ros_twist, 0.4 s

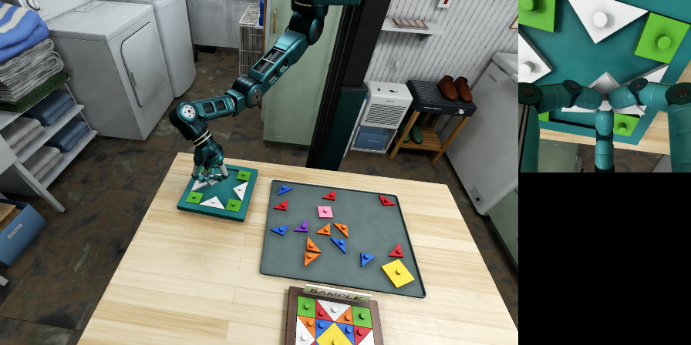R 425 447 72, -1 0 -100, 88 -48 -1, 9, tips 0 -12 136, 11 6 136, -11 7 136. Base. Camera 306 1040 732, -5 -68 -73, -100 3 4

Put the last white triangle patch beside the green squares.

twist: {linear: {x: 0.000, y: -0.003, z: 0.000}, angular: {x: 0.00, y: 0.00, z: 0.00}}
gripper: {position: 0.000}
thumb: {thumb_x: 0.000, thumb_y: 0.000, thumb_z: 0.000}
index: {index_x: 0.000, index_y: 0.000, index_z: 0.000}
middle: {middle_x: 0.000, middle_y: 0.000, middle_z: 0.000}
cmd_vel: {linear: {x: -0.177, y: 0.010}, angular: {z: -0.304}}
